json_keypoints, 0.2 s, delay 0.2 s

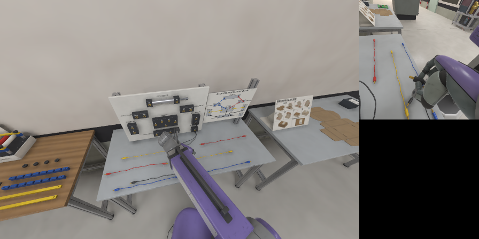R 465 219 215, 46 -9 -89, -32 -94 -8, 0, tips 18 36 104, 19 58 104, 7 33 70, -8 29 64, -17 31 56. Base. Camera 36 190 920, 70 15 -70, 21 -98 0
{"arm": {"points": [410.4, 229.6, 321.4, 468.4, 228.7, 215.9, 461.9, 209.9, 214.4], "thumb": [17.8, 36.0, 104.3], "index": [18.9, 57.9, 103.5], "middle": [7.1, 32.7, 70.0], "ring": [-8.1, 28.8, 63.9], "little": [-17.0, 30.9, 55.8]}, "base": [0.0, 0.0, 0.000]}

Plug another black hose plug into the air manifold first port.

{"arm": {"points": [343.3, 303.1, 349.1, 400.5, 311.9, 243.4, 396.6, 292.3, 241.6], "thumb": [19.5, 48.7, 95.5], "index": [21.8, 45.4, 96.2], "middle": [7.1, 32.9, 69.9], "ring": [-7.7, 28.3, 62.3], "little": [-16.7, 31.4, 57.2]}}
